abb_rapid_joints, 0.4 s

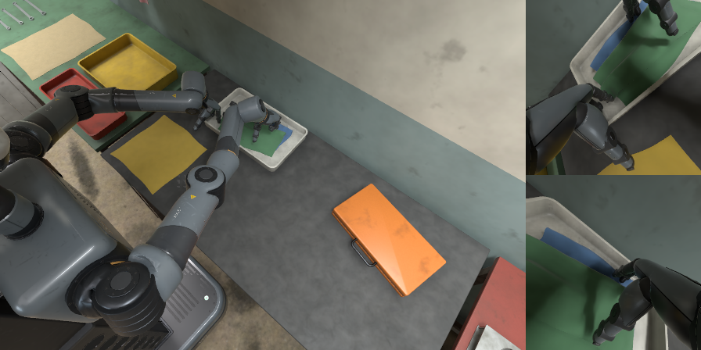R joints 75 -4 -79 21 60 -51 49, 732 43 29, -13 -2 -99, 99 1 -13, 96, tips 16 -13 122, 29 106 123, 6 107 125, -13 40 67. L joints 46 50 -55 92 53 -80 46, 599 230 42, -41 9 -91, -91 -5 41, 72, tips 17 13 122, 29 -107 123, 6 -44 75, -13 -40 67. Torso joints 659. Base. Camera 194 -430 977, 36 32 -88, 67 -74 0
T_ROB_R: MoveAbsJ [75.4,-3.8,-79.1,20.9,59.5,-50.7,49.4], vmax, fine, tool0;
T_ROB_R: g_MoveTo 96.0;
T_ROB_R: Set_thumb [16.3,-12.8,121.8];
T_ROB_R: Set_index [29.1,106.1,123.4];
T_ROB_R: Set_middle [5.6,107.3,124.8];
T_ROB_R: Set_ring [-13.1,39.9,66.7];
T_ROB_L: MoveAbsJ [45.9,50.4,-54.6,91.6,53.1,-80.0,46.4], vmax, fine, tool0;
T_ROB_L: g_MoveTo 72.2;
T_ROB_L: Set_thumb [16.6,13.0,121.8];
T_ROB_L: Set_index [29.2,-107.4,122.8];
T_ROB_L: Set_middle [5.6,-44.0,75.2];
T_ROB_L: Set_ring [-13.1,-39.9,66.5];
Set_torso [659.2];
Set_base [0.0,0.0,0.0];

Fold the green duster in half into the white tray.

T_ROB_R: MoveAbsJ [76.1,-4.4,-81.8,19.5,62.9,-50.0,49.0], vmax, fine, tool0;
T_ROB_R: g_MoveTo 95.5;
T_ROB_R: Set_thumb [16.5,-12.9,121.7];
T_ROB_R: Set_index [28.8,106.3,123.4];
T_ROB_R: Set_middle [5.6,107.1,124.2];
T_ROB_R: Set_ring [-13.3,39.9,66.7];
T_ROB_L: MoveAbsJ [45.5,50.1,-54.9,92.4,52.8,-80.5,47.3], vmax, fine, tool0;
T_ROB_L: g_MoveTo 72.4;
T_ROB_L: Set_thumb [16.9,12.5,121.9];
T_ROB_L: Set_index [29.2,-111.2,120.9];
T_ROB_L: Set_middle [5.6,-44.0,75.1];
T_ROB_L: Set_ring [-13.3,-40.7,66.2];
